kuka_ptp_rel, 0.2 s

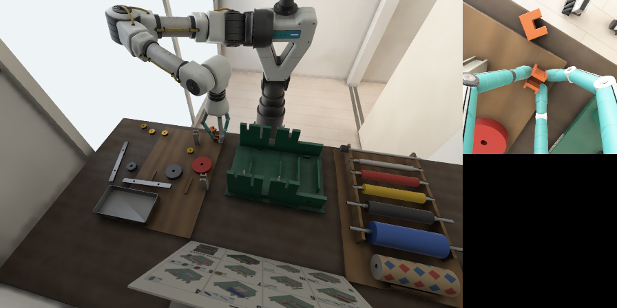R joints 131 65 -123 127 -85 82 157, 406 -247 23, -1 -6 -100, 15 99 -6, 16, tips 0 -17 202, 9 8 201, -10 8 199. Torso joints 202. Base. Camera 988 -121 644, -63 -8 -77, -8 100 -4

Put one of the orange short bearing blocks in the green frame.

PTP_REL {A1 0.93, A2 0.23, A3 0.59, A4 -0.02, A5 1.06, A6 1.04, A7 -0.34}
GRIP(1.4)
